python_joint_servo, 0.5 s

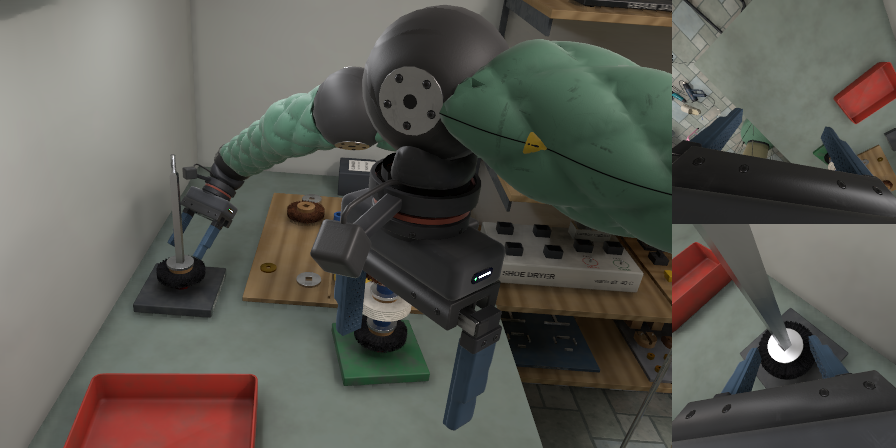R joints 98 28 120 79 -66 -85 50, 644 -919 112, 68 20 -71, 29 -96 0, 68. L joints 106 12 -89 78 104 -97 67, 825 -125 475, 0 0 -100, 0 -100 0, 110. Torso joints 718. Base. Camera 1091 112 777, -56 -68 -48, -79 61 6
right.servo_j([1.719, 0.487, 2.093, 1.370, -1.152, -1.481, 0.874])
right.gripper.move(0.068)
left.servo_j([1.852, 0.217, -1.549, 1.369, 1.818, -1.699, 1.172])
left.gripper.move(0.110)
torso.move(0.718)
base.move(0.000, 0.000, 0.000)

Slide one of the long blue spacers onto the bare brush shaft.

right.servo_j([1.816, 0.490, 2.004, 1.612, -1.135, -1.518, 0.822])
right.gripper.move(0.046)
left.servo_j([1.851, 0.216, -1.550, 1.367, 1.818, -1.699, 1.171])
